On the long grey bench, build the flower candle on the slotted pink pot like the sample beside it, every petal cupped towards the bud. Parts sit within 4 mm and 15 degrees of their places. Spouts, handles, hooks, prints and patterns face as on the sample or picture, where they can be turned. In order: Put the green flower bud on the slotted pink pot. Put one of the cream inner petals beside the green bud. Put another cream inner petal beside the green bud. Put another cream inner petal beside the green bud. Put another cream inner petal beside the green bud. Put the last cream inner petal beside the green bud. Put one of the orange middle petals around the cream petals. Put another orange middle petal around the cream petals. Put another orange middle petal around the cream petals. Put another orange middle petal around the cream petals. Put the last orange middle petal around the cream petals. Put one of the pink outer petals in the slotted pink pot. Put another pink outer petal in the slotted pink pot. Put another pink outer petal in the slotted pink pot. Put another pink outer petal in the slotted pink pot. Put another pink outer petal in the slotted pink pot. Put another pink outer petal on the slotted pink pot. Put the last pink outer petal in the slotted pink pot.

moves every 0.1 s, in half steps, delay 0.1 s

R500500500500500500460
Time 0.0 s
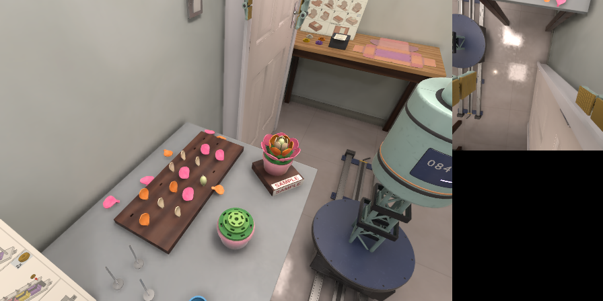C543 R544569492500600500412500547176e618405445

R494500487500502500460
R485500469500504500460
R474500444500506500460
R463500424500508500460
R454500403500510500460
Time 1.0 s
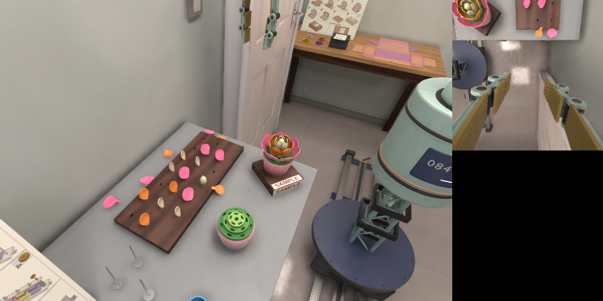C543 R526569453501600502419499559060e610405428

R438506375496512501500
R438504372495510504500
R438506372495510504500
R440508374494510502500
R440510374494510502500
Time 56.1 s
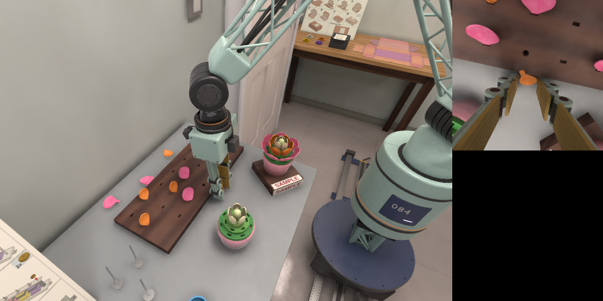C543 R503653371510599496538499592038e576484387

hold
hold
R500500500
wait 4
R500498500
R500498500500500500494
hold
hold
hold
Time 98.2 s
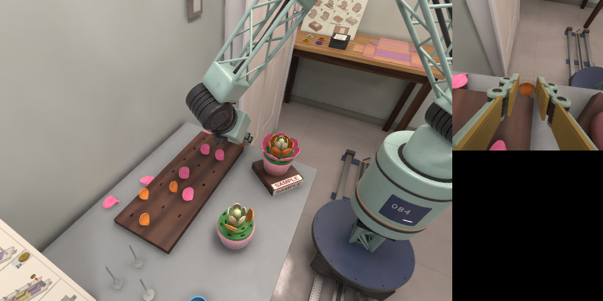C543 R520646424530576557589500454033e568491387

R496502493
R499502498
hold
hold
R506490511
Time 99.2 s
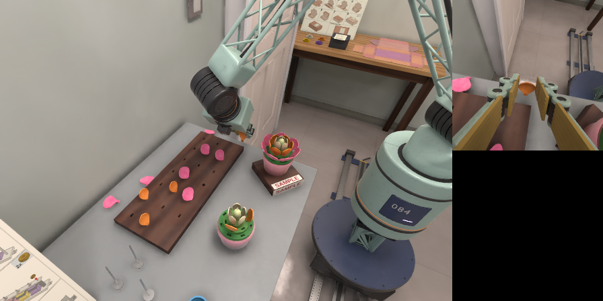C543 R521639427527579554592495461033e575483391

R413494499469450487500
R402498495468448490500
R393504493468446493500
R388506494471444496500
R386508493472442500500
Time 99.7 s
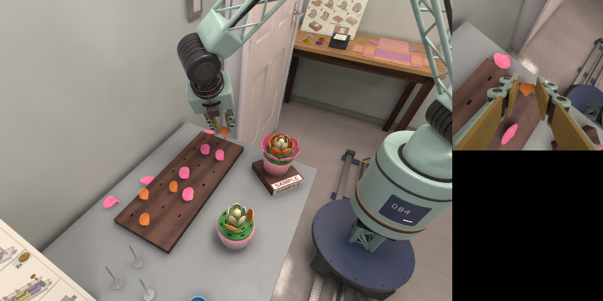C543 R500636427516590539597479508033e575483398

R386508491473440502500
R387510492474438506500
R391512491475438508500
R406512492478440511500
R418518492480442511500
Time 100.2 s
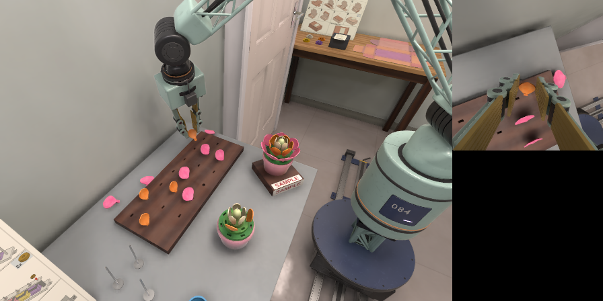C543 R471638425502598522578485561033e568490405

R454526491485450513500
R490536490487460513500
R512536490490474510500
R515530490495488507500
R511520494
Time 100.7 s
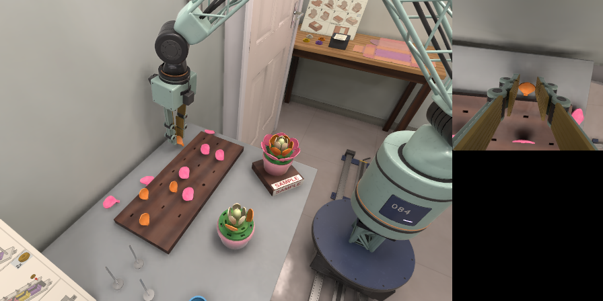C543 R462646423488599507547499588033e566492411

R505508496
hold
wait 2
R503502500
R504504499
R505502496
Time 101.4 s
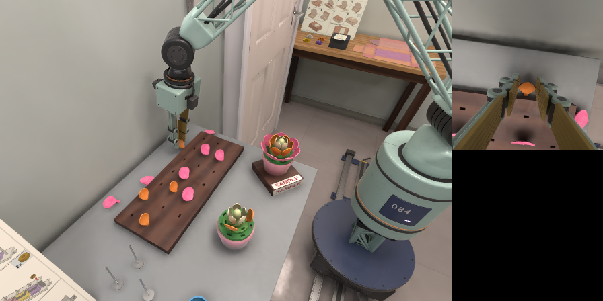C543 R463648422488599507546500589033e566492411

R505500496
R506496498
R507494496
R511494494
R512494493
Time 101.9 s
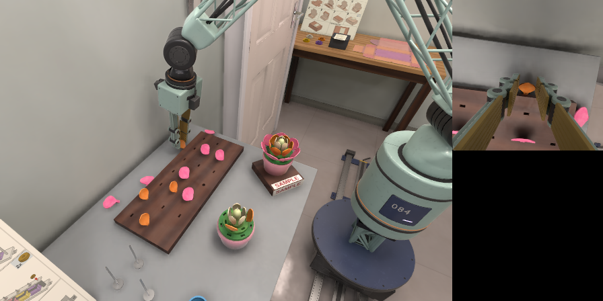C543 R464648421488599507546500589033e567491410

R512496493
R512498493
R509500495
hold
R500500500
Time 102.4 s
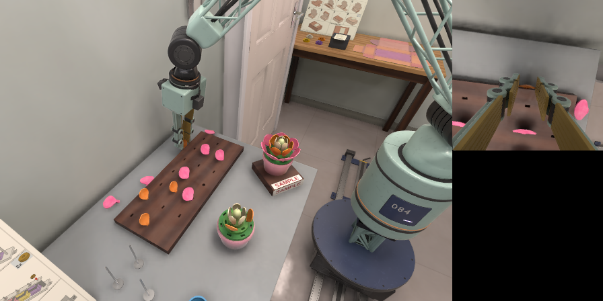C543 R467646420487599507546500589033e569488410

hold
hold
R498492501
R494478502
R493464504500502500500
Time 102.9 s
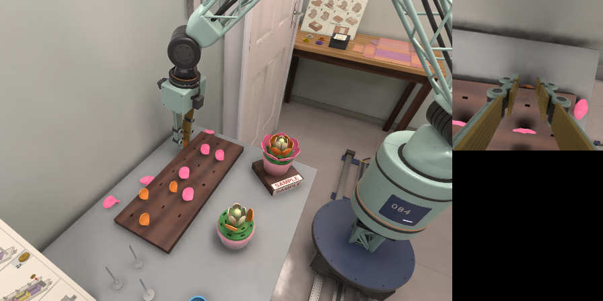C543 R467644420488599507546500589033e570488410

R493458504499506498500
R501462486497508497500
R515472462496510495500
R534480431496512495500
R547480409496514495500
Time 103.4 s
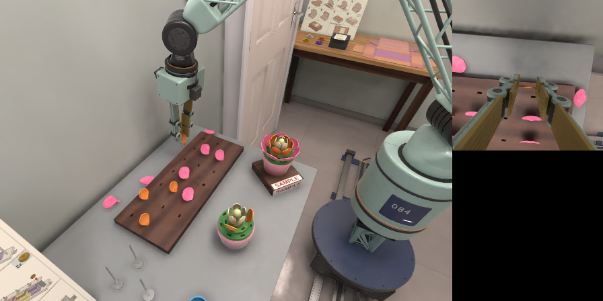C543 R469636413490599505553501585033e574484406

R555474394496514495500
R559474389495514494500
R559476386492514494500
R559478386492514494500
R559478386494514492500
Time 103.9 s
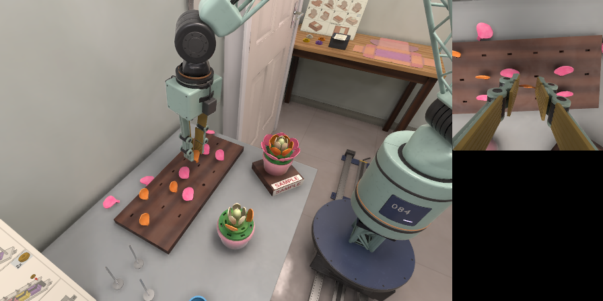C543 R483630387493600503563502578033e582477395

R561478385494514492500
R559478386494514492500
R560478388492514491500
R555482394492514491500
R547484406494512492500
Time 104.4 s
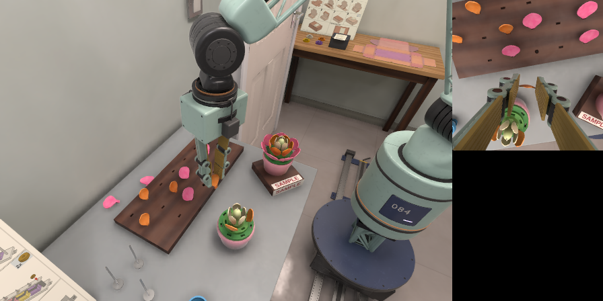C543 R499625358498600500573501569033e593471382

R537488428494512492500
R526496453494512492500
R514508473494510492500
R505518488
R502518496496502498500
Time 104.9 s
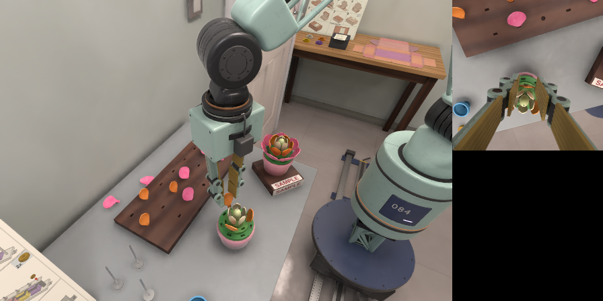C543 R506623344502600498579500561033e596470376

R501508502
hold
hold
hold
R500508497499500498500
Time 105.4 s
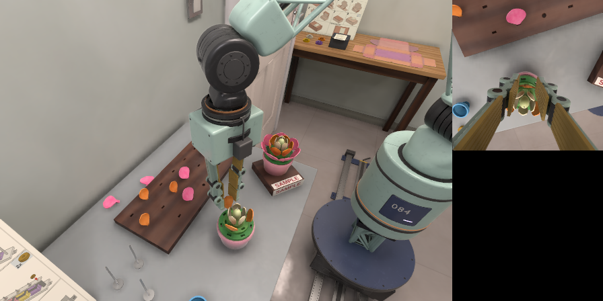C543 R506625344503600496580500561033e595471376

R500516497
R499518498
R502512499
R503510497504500502500
R503508497507500505500
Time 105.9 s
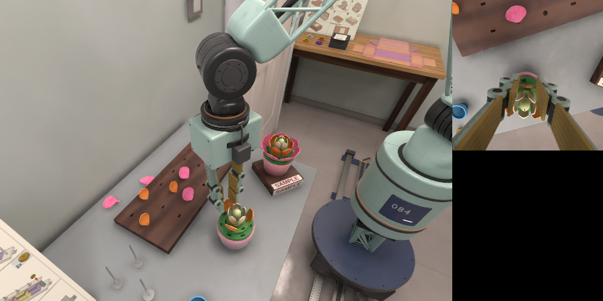C543 R507628343503600496580500561033e593472375

R502504496508500506500
R502502496507500505500
hold
R500502500501500502500
hold
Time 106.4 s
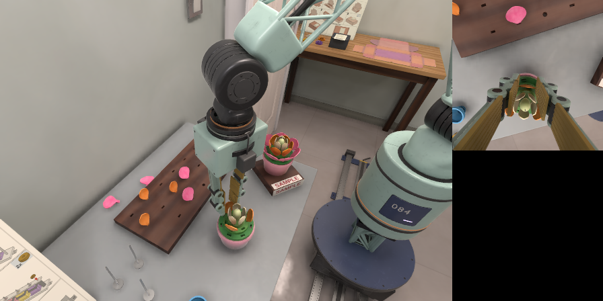C543 R507630342500600501580500561033e595472373

hold
R500500500500500500507
hold
hold
hold
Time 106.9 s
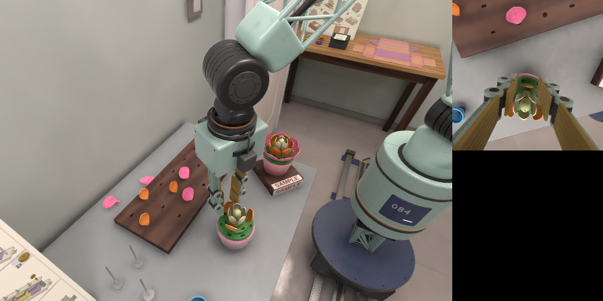C543 R507630342499600501580500561040e595472373

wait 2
R500488503
R497476505
R494470508500496500500
R486478511502490499500
R467494522500486497500
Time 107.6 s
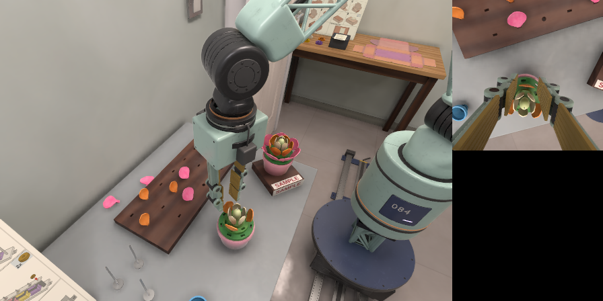C543 R506624344499600501578500563040e596470374

R444510533499484498500
R420522548499480498500
R408524558499478498500
R397528564499476498500
R399528563500476500500
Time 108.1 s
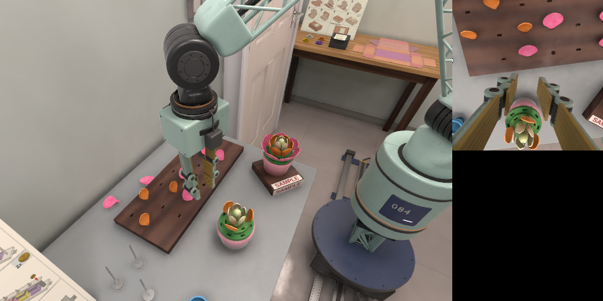C543 R485629356503600500564498576040e580481380

R403528559498478501500
R414526553500480503500
R432522543500482503500
R452518530500484503500
R474516516501488504500
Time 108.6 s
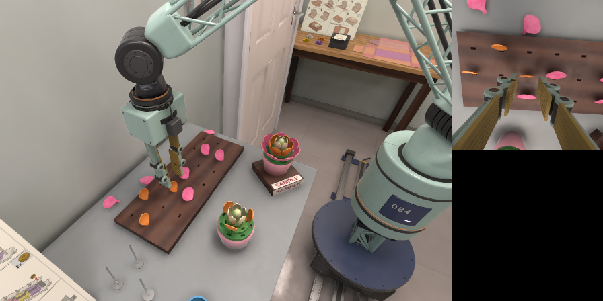C543 R466634368505600499551499586040e566493385

R491516505501492504500
hold
hold
hold
R500500500
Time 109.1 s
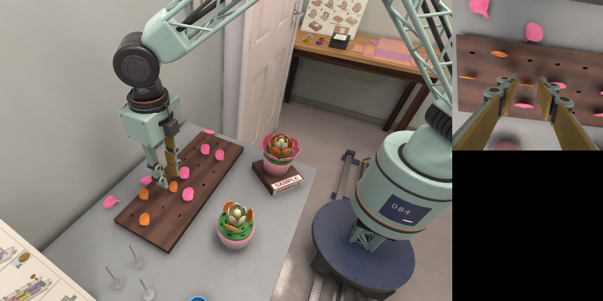C543 R464637369503600499546499589040e564496386

hold
R500504500
R500510500
R500520500
R500528500
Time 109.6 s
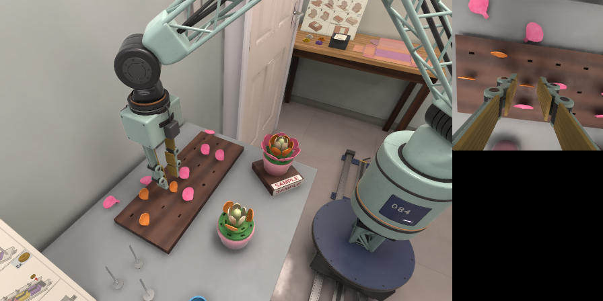C543 R464638369503600499547499588040e563496386

R500528500
R500520500
R501510502
R500504500
R500502500
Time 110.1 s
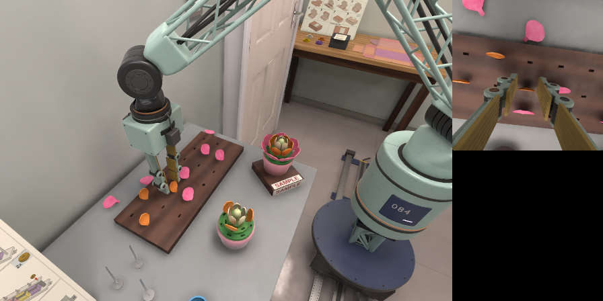C543 R464644370503600499547499588040e561498385

R500500500498498501493
hold
R498500501500500500500
hold
hold
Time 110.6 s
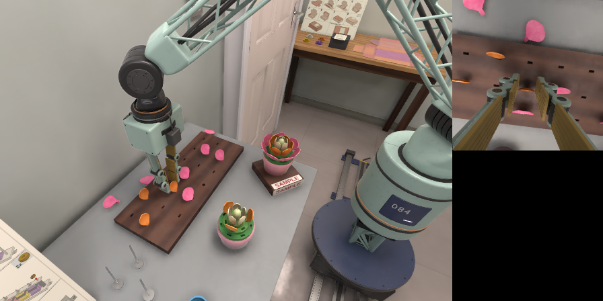C543 R464644370503600499546499589033e561498385

hold
R500486500
R498468501500502500500
R497442503500508500500
R498430501500518500500
R516436494498530501500
